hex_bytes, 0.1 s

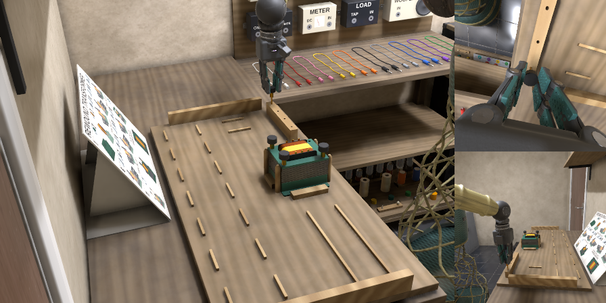R 103 609 1428, 0 100 1, -97 0 -24, 22. Camera 728, -3 51 86, 100 5 0

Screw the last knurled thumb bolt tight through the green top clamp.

80080076A800800800E3A
